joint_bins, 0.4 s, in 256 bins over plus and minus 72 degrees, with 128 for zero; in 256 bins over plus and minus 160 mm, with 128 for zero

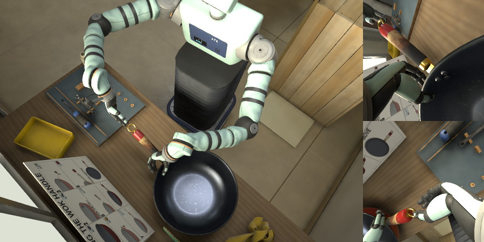R joints 91 54 -59 81 -98 85 -63, 634 -71 153, 12 93 -34, -5 -34 -94, 15, tips 12 25 105, 18 53 106, 4 53 105. L joints 76 37 -32 75 85 -92 -31, 701 139 84, 46 29 -84, -12 96 26, 26, tips 12 -20 105, 18 -59 105, 3 -59 105. Torso joints 130. Base. Camera 905 305 1070, -39 -20 -90, -55 83 6

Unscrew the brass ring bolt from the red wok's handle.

128 128 128 128 128 128 128 47 128 128 128 128 128 128 128 128 128 128 128 128 128 128 128 128 42 128 123 128 128 133 128 128 134 128 128 128 128 128
